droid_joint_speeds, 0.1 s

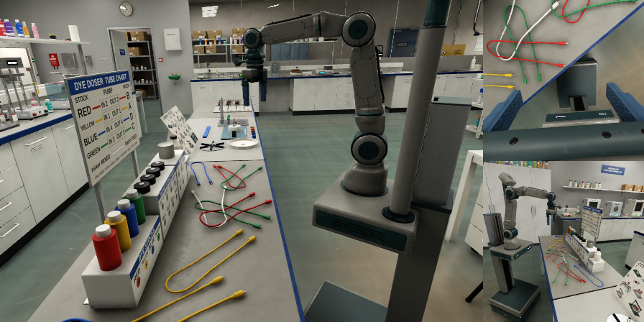R joints -11 6 2 92 0 82 13, 477 92 426, 0 0 -100, 0 -100 0, 110. Torso joints 553. Base. Camera -141 1033 599, 56 -75 -35, -81 -58 -3

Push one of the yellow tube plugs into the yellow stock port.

[0.00, 0.00, 0.00, 0.00, 0.00, 0.00, 0.00, 0.00, 0.000, 0.033, 0.000, 0.27]
